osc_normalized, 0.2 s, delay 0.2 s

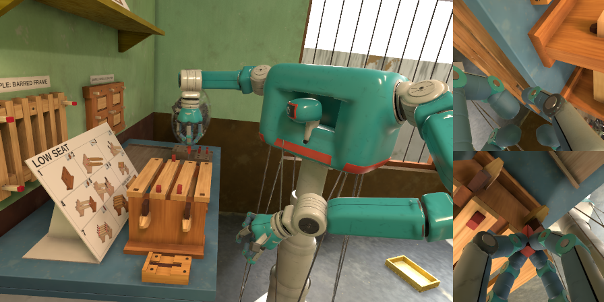R 358 -300 234, -4 1 -100, -78 62 4, 6, tips 0 -10 122, 9 0 122, 0 9 122, -10 0 122. L 432 69 79, 20 -70 -68, 81 -27 52, 6, tips 0 0 123, 19 0 91, 0 -19 91, -19 0 91. Base. Camera 866 456 505, -64 -70 -31, -76 65 10

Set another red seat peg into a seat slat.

[0.018, 0.041, -0.050, 0.000, 0.000, 0.000, 1.00, 0.000, 0.000, 0.000, 0.000, 0.000, 0.000, 0.000, 0.000, 0.000, 0.000, 0.000, 0.000, 0.000, 0.000, 0.000, 0.000, 0.000, 0.000, 0.91, 0.000, 0.000, 0.000, 0.000, 0.000, 0.000, 0.000, 0.000, 0.000, 0.000, 0.000, 0.000, 0.000, 0.000, 0.000]
